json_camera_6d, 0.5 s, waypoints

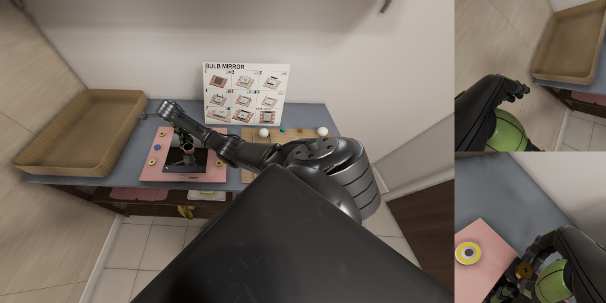R -256 -124 786, 0 57 82, -17 -81 56, 18, tips 16 31 124, 24 66 125, 6 61 124, -10 43 56, -22 42 51. L -487 64 160, 0 57 82, 70 59 -41, 96, tips 15 12 123, 21 -106 124, 4 -106 125, -13 -107 122, -28 -104 102. Base. Head -44 55. Camera 619, 0 -57 -82
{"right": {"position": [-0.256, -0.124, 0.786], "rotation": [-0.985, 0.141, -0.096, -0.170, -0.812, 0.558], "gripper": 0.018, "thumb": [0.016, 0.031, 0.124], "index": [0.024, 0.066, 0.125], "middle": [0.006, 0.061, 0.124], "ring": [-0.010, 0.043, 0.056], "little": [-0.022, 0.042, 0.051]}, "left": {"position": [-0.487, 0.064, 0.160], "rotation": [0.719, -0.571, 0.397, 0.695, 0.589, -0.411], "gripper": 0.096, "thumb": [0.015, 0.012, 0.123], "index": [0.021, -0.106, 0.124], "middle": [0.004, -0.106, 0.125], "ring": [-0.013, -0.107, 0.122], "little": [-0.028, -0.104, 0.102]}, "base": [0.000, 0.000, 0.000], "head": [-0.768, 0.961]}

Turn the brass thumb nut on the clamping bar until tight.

{"right": {"position": [-0.259, -0.126, 0.786], "rotation": [-0.738, 0.552, -0.389, -0.675, -0.607, 0.420], "gripper": 0.028, "thumb": [0.014, 0.026, 0.124], "index": [0.025, 0.069, 0.125], "middle": [0.005, 0.067, 0.124], "ring": [-0.010, 0.043, 0.056], "little": [-0.021, 0.041, 0.052]}, "left": {"position": [-0.487, 0.063, 0.160], "rotation": [0.719, -0.570, 0.398, 0.695, 0.590, -0.411], "gripper": 0.096, "thumb": [0.015, 0.012, 0.123], "index": [0.021, -0.106, 0.124], "middle": [0.004, -0.106, 0.125], "ring": [-0.013, -0.107, 0.122], "little": [-0.028, -0.104, 0.102]}, "base": [0.000, 0.000, 0.001], "head": [-0.765, 0.961]}
